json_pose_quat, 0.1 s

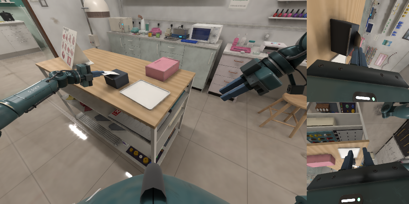R 416 -247 1025, 19 54 -82, -95 32 0, 29. L 715 306 954, 78 -57 -24, 19 -14 97, 0. Base. Head 0 41. Camera 113 0 1252, 75 0 -66, 0 -100 0
{"right": {"position": [0.416, -0.247, 1.025], "rotation": [0.246, -0.557, 0.774, 0.174], "gripper": 0.029}, "left": {"position": [0.715, 0.306, 0.954], "rotation": [0.549, 0.702, 0.356, 0.280], "gripper": 0.000}, "base": [0.000, 0.000, 0.000], "head": [-0.001, 0.719]}

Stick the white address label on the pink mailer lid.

{"left": {"position": [0.697, 0.320, 0.990], "rotation": [0.549, 0.703, 0.356, 0.280]}, "head": [-0.003, 0.719]}
